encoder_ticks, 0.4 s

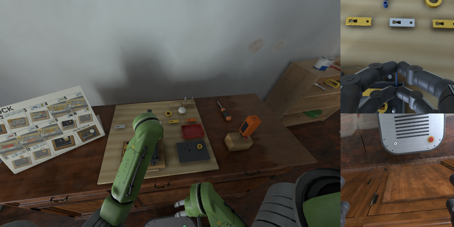R joints -37 -66 45 124 134 129 85, 180 -121 885, 0 0 -100, 9 100 0, 126, tips 18 -74 147, 18 74 147, -18 74 147, -18 -74 147. L joints -32 -37 90 74 27 -123 159, 479 27 1071, 51 0 -86, 0 -100 1, 0, tips 18 6 146, 18 -7 146, -18 -8 147, -18 7 147. Torso joints 756. Base. Camera 110 -10 1603, 68 -8 -73, -12 -99 0
1627,1302,2556,3458,3569,3519,3021,126,18,-74,147,18,74,147,-18,74,147,-18,-74,147,1685,1622,3070,2892,2359,644,3853,0,18,6,146,18,-7,146,-18,-8,147,-18,7,147,756,0,0,2048

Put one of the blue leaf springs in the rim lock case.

1625,1302,2556,3458,3569,3519,3022,126,18,-74,147,18,74,147,-18,74,147,-18,-74,147,1647,1517,3081,2975,2349,635,3892,0,18,4,145,18,-3,145,-18,-2,144,-18,0,144,756,0,0,2048
